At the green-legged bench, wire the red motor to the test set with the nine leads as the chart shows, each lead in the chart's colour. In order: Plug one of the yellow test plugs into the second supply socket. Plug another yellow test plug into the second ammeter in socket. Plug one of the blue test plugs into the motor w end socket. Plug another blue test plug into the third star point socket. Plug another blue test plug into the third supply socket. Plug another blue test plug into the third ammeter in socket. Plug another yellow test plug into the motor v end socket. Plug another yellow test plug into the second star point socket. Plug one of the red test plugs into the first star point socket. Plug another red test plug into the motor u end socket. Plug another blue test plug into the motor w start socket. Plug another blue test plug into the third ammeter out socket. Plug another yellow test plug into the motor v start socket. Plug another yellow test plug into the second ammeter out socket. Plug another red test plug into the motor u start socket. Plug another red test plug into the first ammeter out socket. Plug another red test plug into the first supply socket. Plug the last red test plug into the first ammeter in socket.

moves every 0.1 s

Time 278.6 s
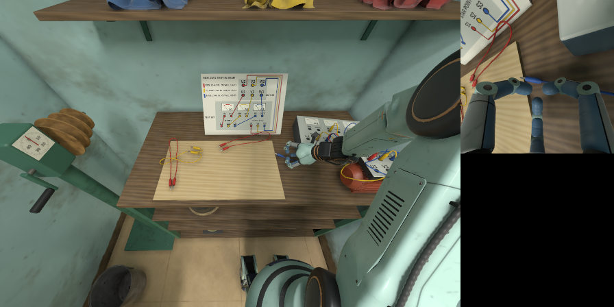C553 R569642355461578549549563439019t500483632i515509633m485509632e571519283

R499500501
R498502502
R497503503500500501500
R497504503
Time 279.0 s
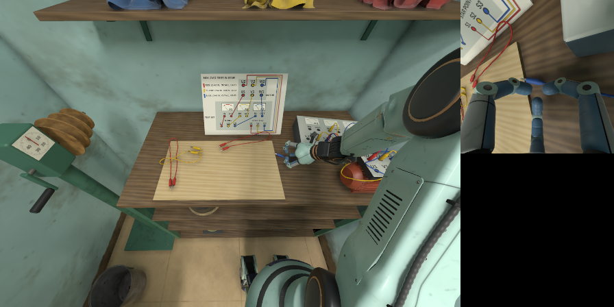C553 R568643356461578549549563439019t500483632i515509633m485509632e571520284

R497504503
R497504503
R498503504
R498503504
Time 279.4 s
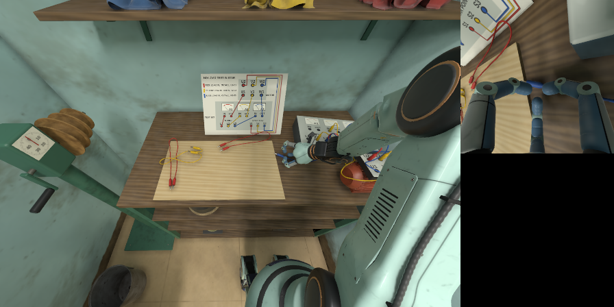C553 R567644357461578549549563439019t500483632i515509633m485509632e571521286

R497503504
R497503503
R497504503
R497504503
